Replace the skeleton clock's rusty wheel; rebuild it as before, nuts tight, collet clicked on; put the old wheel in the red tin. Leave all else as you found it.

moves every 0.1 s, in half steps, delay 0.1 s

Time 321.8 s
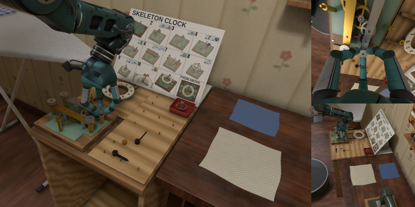C535 R468606389501600500575500567019t500482652i515509652m485509652e450518352

R500500503503612500500i489492494m513491493
R500500503503612500500i489492494m513491493
R500500503501612502500i489492494m513491493
R500500503502612499500i489492494m513491493
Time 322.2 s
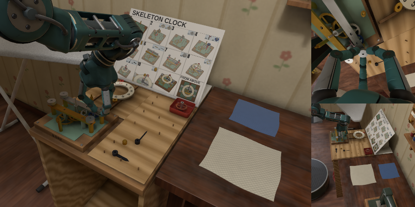C535 R468606389501600500600499493019t500482652i515509652m485509652e449525340

R500500503502612499500i489492494m513491493
R500500503502612499500i489492494m513491493
R500500503503612500500i489492494m513491493
R499500503502610499500i489492494m513491492
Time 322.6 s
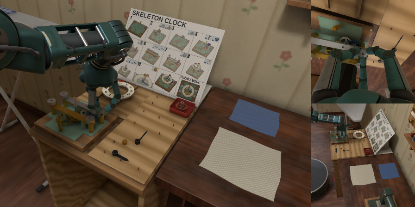C535 R468606389500600499565499424019t500483652i515509652m485509653e441531328

R501500502502608499500i489492493m513491492
R501500502502604499500i488491493m513491492
R501500502500586497500i488491494m513491493
R501498502501562497500i489492494m513491493
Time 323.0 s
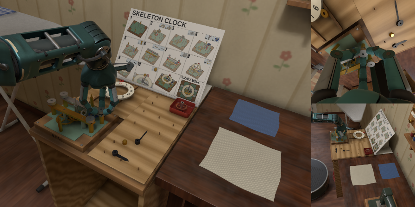C535 R468606389499600500495500400019t500483652i516509652m485509652e433534319

R501498502502536499500i488491494m513491493
Ri488491493m513491493
Ri488491493m513491492
R501500502499500498500i488491493m513491493
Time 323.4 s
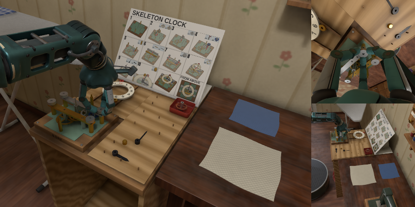C535 R468606389500600500473500404019t500483652i516509652m485509652e430535317

Ri488491493m513491492
Ri488491493m513491493
Rt500509496i488492494m512491494
R501498502500498500500t500504498i494496497m506496497
Rt500499500i500500501m501500500
R501496502500492500500i501500500m499500500
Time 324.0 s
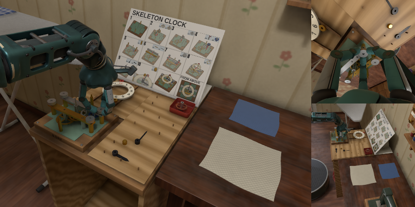C535 R468606389501600500473500404020t500482652i516509652m484509653e430535317

R501492502500484500500t500498500i501501500m499501500
R500490500500474500500t500498500i501501499m499501499
R499488498498466501500t500496500i502501499m498501499
R500490497498444501500
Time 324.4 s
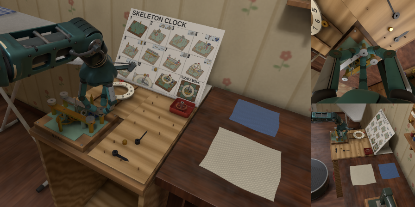C535 R468604390501600500489500401025t500480652i518510652m482510652e431534317

R502496499498416501500m497502500
R500500500498394501500t500499500m498501500
R500500500500384500500t500499500
R501500502500382500500
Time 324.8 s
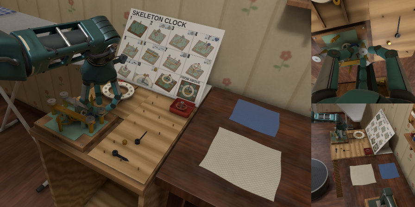C535 R468603389501600500546499411029t500478652i520511652m480512652e435533321

R501500502498382501500i501500500
R500500500498382501500
R499500498498382501500
R499500498497382499500
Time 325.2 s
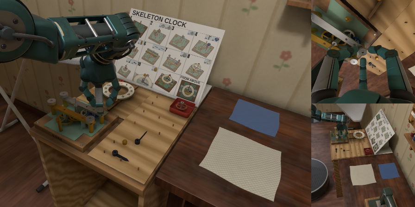C535 R468603390501600501599499484030t500477652i520512652m480512652e447527336

R500500500496382501500
R500500500496382501500
R500498500497382500500
R498498501499382498500
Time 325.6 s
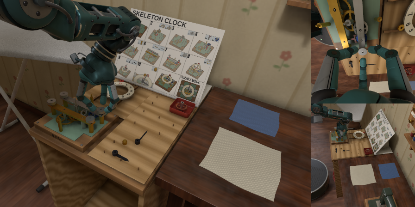C535 R468603390500600501584499554030t500477652i520512652m480512652e450522346

R498500501497382500500
R499500498497384500500
R500500500499384498500
R499500498499382498500
